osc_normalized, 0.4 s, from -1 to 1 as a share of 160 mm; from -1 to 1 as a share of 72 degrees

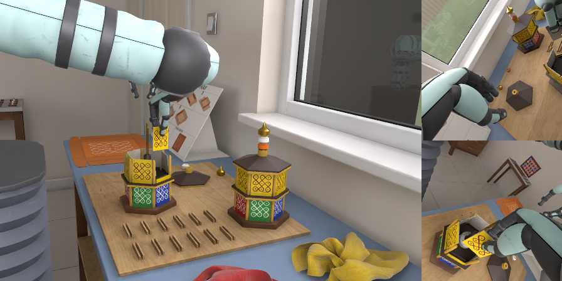R 436 72 212, -1 1 -100, -37 93 1, 0, tips 12 36 104, 17 45 105, 4 46 105. L 451 289 271, 0 0 -100, -91 42 0, 23, tips 13 -22 104, 17 -57 105, 4 -57 105. Base. Camera 172 -770 415, 41 88 -25, 91 -42 3

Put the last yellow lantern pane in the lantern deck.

[0.011, 0.008, -0.073, 0.003, 0.000, 0.094, 1.00, 0.000, 0.000, 0.000, 0.000, 0.000, 0.000, 0.000, 0.000, 0.000, 0.000, 0.000, 0.000, 0.000, 0.000, 0.000, 0.43, 0.000, 0.000, 0.000, 0.000, 0.000, 0.000, 0.000, 0.000, 0.000, 0.000, 0.000, 0.000]
